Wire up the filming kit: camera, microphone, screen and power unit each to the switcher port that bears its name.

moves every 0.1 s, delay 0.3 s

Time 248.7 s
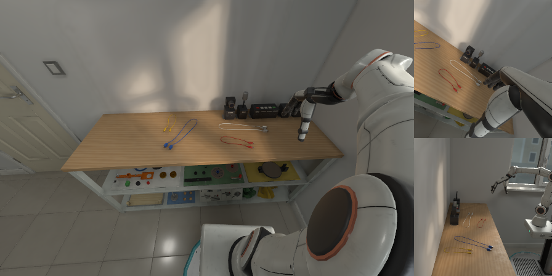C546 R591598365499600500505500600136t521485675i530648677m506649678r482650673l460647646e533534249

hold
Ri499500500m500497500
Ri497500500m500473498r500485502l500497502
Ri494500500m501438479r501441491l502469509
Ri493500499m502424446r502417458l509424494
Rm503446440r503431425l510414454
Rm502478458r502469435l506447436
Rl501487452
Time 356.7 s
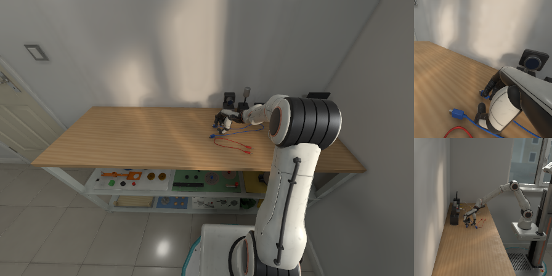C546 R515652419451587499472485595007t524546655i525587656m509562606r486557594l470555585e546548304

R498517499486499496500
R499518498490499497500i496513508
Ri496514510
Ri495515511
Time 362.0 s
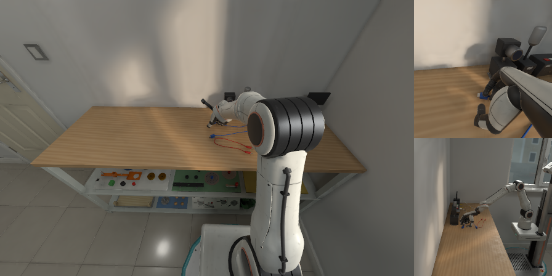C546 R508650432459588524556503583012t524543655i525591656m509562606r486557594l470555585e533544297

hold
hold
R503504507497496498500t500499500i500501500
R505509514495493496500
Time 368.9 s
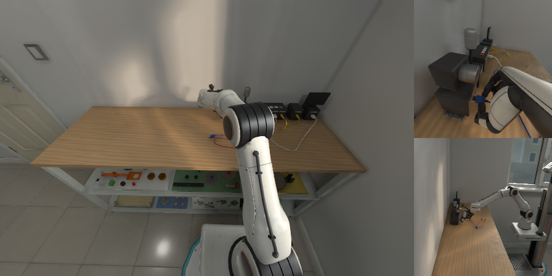C546 R536646441507587548599499488005t525548654i526584656m509564589r486562580l469560572e523558315

R499500505502502500500t501512495i502489494
R499499505502503500500t502514494i502487493
R500499505t503515494i503484492
R500499506t504517493i503482491
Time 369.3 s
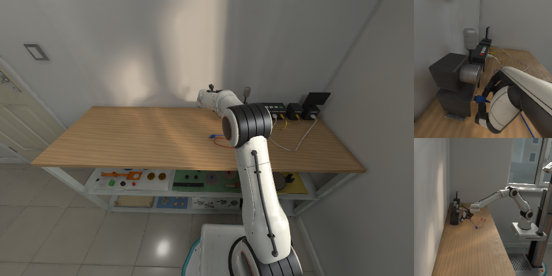C546 R536646442508586550599499486005t524548654i525584656m509564589r486562580l469560572e523559316

R500499506t505519492i504480490
R500499507
R501499507500500500500
hold
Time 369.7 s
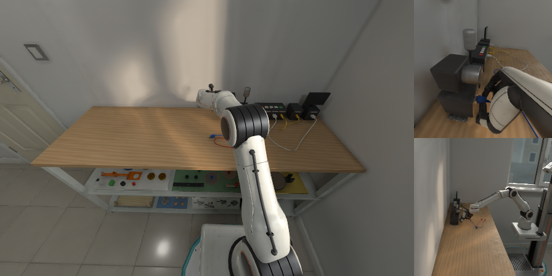C546 R536646443509586551599499483004t522549653i525585655m509564589r486562580l469560572e522560318

hold
R500498502499498500500
R501498500498496500500
hold
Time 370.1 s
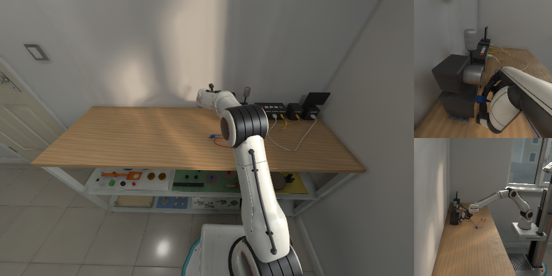C546 R536646444509585551598500483004t522549653i526585656m509564589r486562580l469560572e522561319

hold
hold
Rt503510496i501489495
Rt500501500i500499500
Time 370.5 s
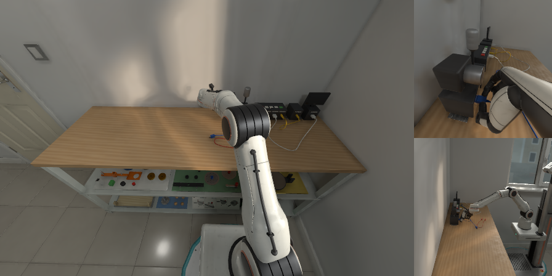C546 R536646444508586550599499486004t523549653i526585656m509564589r486562580l469560572e523560317

Rt500499500i500501500
Rt500498500i500501500
Rt501498500i500501500
Rt501497500i500502500
Ri500502500
hold
Ri500501500m500499505r500498503l501498503
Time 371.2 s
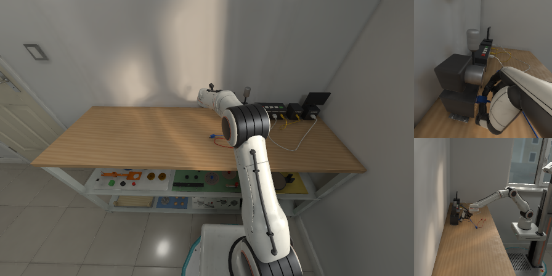C546 R536646444508586550599499486008t523546654i526587656m509564589r486562580l469560572e523560317

Rt501499501m500499508r500498504l500498505
Ri499501500m500499508r500497509l501497508
Rm500500509r500499506
Rm500500508r500500505l500500504
Rm500500506r500500503l500500502
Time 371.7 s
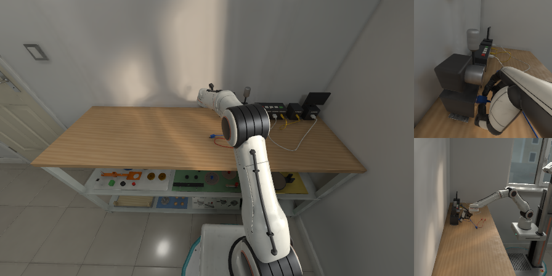C546 R536646444508586550599499486010t523544654i526589656m509563593r486560582l469558575e523560317

Rr500500503l500500502
R501497498m500500502r500500503l501500502
R501494497r500499502l501500502
R500491495r500499502
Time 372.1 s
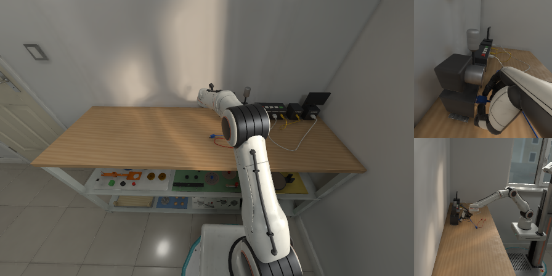C546 R536646444508586550599499486011t524543655i525590657m509562604r486559590l469556581e523560317

R500489491l501499501
R500488486498498501500r500499501
R501487480495496502500
R501489479491493504500
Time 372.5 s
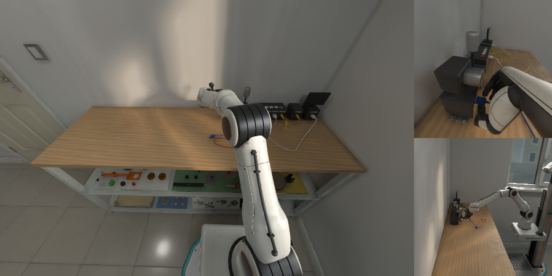C546 R536644443508586550599499486011t524543655i525590657m509562605r486558593l470556584e523559316

R500491484486488506500
R499494488484484509500
R497495490484481510500
R495495490485479511500
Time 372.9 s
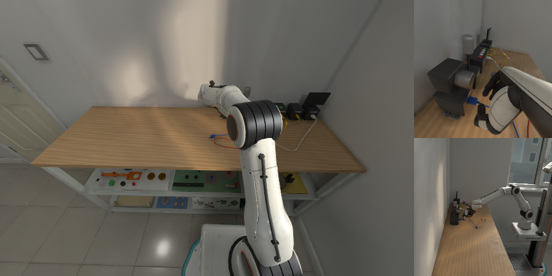C546 R536640436502590544600501492011t524543655i525590657m509562605r486557594l470555584e525553310

R494497490487478511500
R494498490489476511500
R494497490491475511500
R494498490493475511500
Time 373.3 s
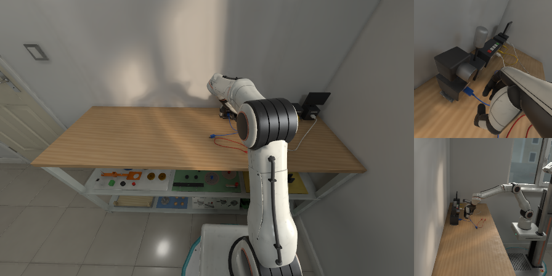C546 R533638430481596520597516517011t524543655i525590657m509562605r486557594l470555584e530550307

R493499490496475511500
R492500490498474511500
R492499489499474511500
R493499489501474511500
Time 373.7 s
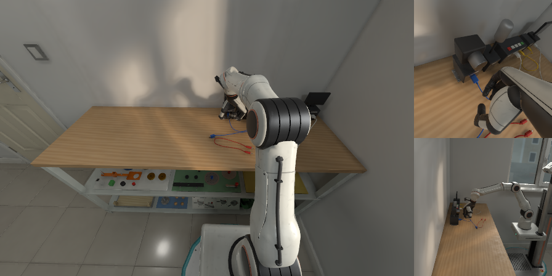C546 R529638424464593495581534547011t524543655i525590657m509562605r486557594l470555584e535549306

R492500488503474511500
R491501488505475510500
R491501488507476509500
R491501488509477509500
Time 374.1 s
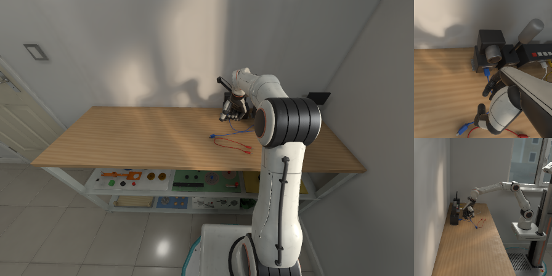C546 R524638419456587476551546573011t524543655i525590657m509562605r486557594l470555584e539548305

R491502487511477509500
R491503487511479509500
R492504487512480508500
R492506487514481507500
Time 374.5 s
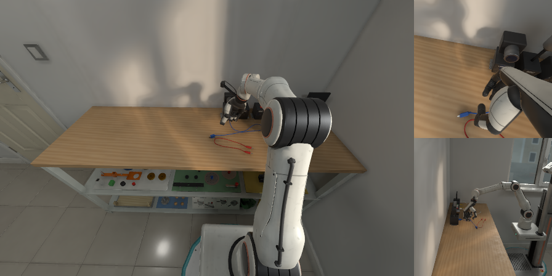C546 R520639414456584467514542590011t524543655i525590657m509562605r486557594l470555584e542547303

R492508487515482507500
R493509488515485506500
R495509490514488504500
R496510492511491503500
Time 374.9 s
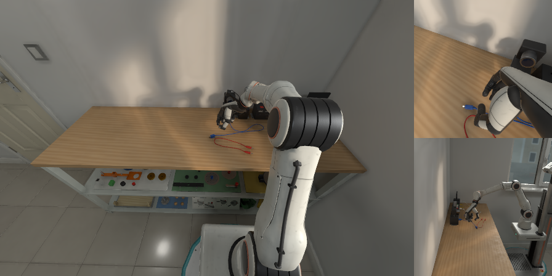C546 R516641409457585469480525595011t524543655i525590657m509562605r486557594l470555584e544546300

R498513495507494502500
R500512497503496502500
R500506498
R500501499
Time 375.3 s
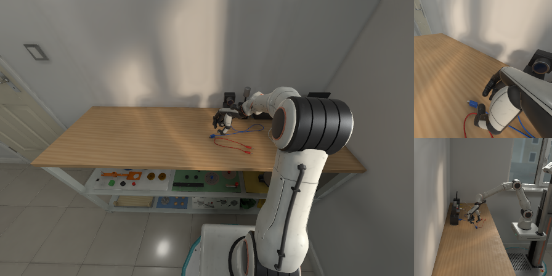C546 R513645405458588478461504592011t524543655i525590657m509562605r486557594l470555584e545544298

hold
hold
R488502493499500499500
R477505488498500498500
R481507491498500498500
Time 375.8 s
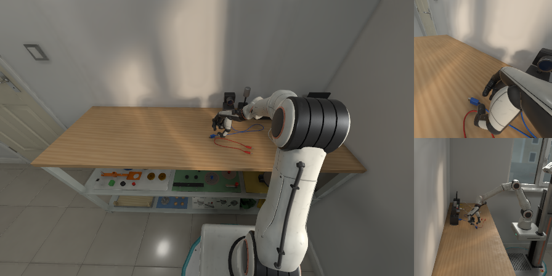C546 R513648405457588479457500590011t524543655i525590657m509562605r486557594l470555584e545545300

R493508499
R497505505
R496500509
R495496511
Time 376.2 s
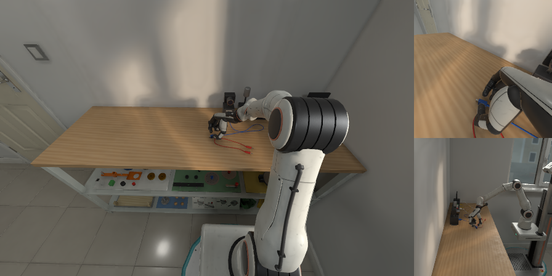C546 R507650402459588477457503590011t524543655i525590657m509562605r486557594l470555584e543544299

R496495512
R496496512
R495497512
R495502510500500500500
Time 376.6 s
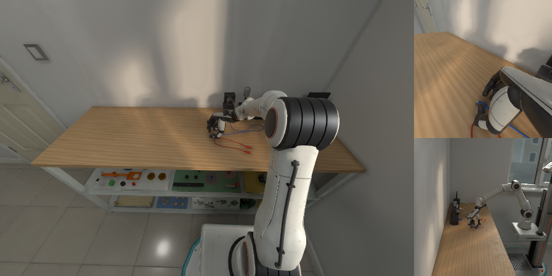C546 R505652405459588477457504590011t524543655i525590657m509562605r486557594l470555584e542546302

R496506509499500499500
R498505505
hold
R502495499
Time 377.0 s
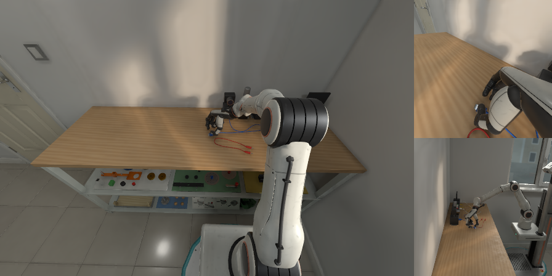C546 R503651411459588476457504590011t524543655i525590657m509562605r486557594l470555584e542549306

R504492497
R510492494
R515495492
R512498494
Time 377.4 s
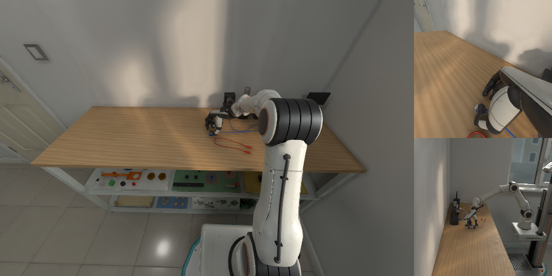C546 R502652412460588476457506590011t524543655i525590657m509562605r486557594l470555584e542550307

R505499497
hold
hold
hold
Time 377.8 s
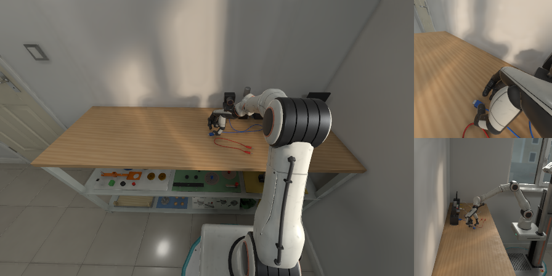C546 R507650410460588476457505590011t524543655i525590657m509562605r486557594l470555584e543548305

R501501496500504500500
R502503493500509501500
R502504492500511501500
R502505493500510500500
R501508495
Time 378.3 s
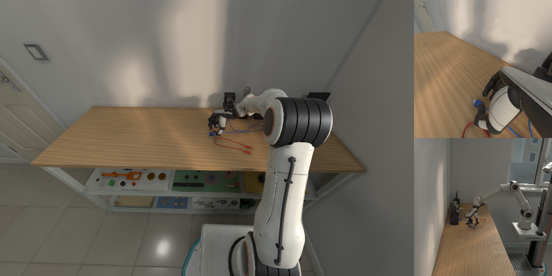C546 R507651409459588477459505591011t524543655i525590657m509562605r486557594l470555584e543548304

R500511497500502500500
R500511499
R500508499
hold
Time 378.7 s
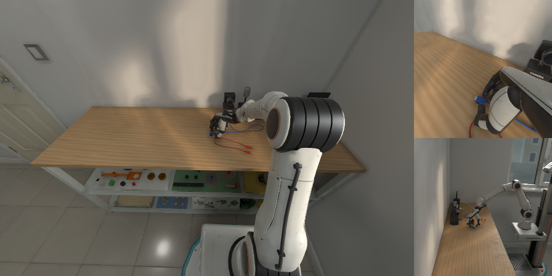C546 R508653407456588482472505596011t524543655i525590657m509562605r486557594l470555584e542545299

R501505498
Ri499502502
hold
Rt500502501i499500502
